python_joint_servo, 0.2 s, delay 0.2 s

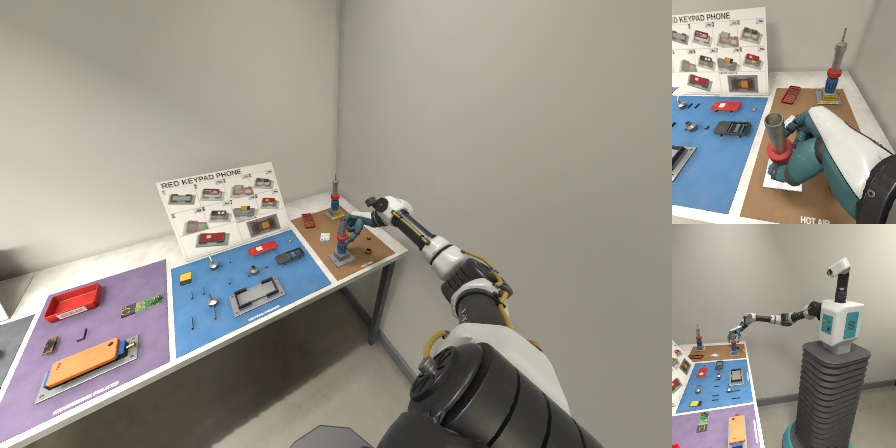R joints 16 62 74 91 -53 13, 513 -539 110, 24 60 -77, 93 -37 0, 31, tips 15 15 124, 15 78 126, 7 44 74, -10 40 66, -21 39 60. Torso joints 344. Base. Head -43 35. Camera 74 -67 638, 57 -56 -59, -69 -73 2
arm.servo_j([0.280, 1.081, 1.299, 1.589, -0.933, 0.223])
arm.gripper.move(0.031)
arm.move_thumb(0.015, 0.015, 0.124)
arm.move_index(0.015, 0.078, 0.126)
arm.move_middle(0.007, 0.044, 0.074)
arm.move_ring(-0.010, 0.040, 0.066)
arm.move_little(-0.021, 0.039, 0.060)
torso.move(0.344)
base.move(0.000, 0.000, 0.000)
head.move(-0.758, 0.605)

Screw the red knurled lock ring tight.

arm.servo_j([0.279, 1.081, 1.300, 1.587, -0.932, 0.225])
arm.gripper.move(0.007)
arm.move_thumb(0.016, 0.035, 0.121)
arm.move_index(0.017, 0.055, 0.121)
arm.move_middle(0.007, 0.044, 0.071)
arm.move_ring(-0.010, 0.041, 0.064)
arm.move_little(-0.021, 0.039, 0.058)
